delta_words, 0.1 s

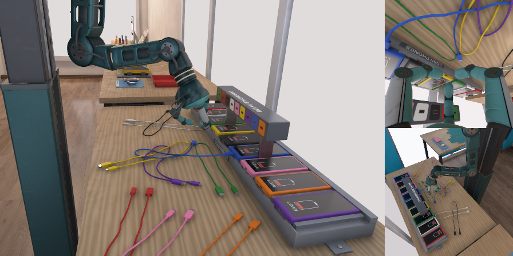R 33 318 865, 23 90 36, -50 -21 84, 27, tips 0 -22 137, 19 11 137, -18 11 136. Base. Camera 412, 2 36 93, 100 -4 0

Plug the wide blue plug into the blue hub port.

R left 8 down 7 away 40 tipaway 3 ccw 15 tipright 1 open 1t500499500i500500500m500501500
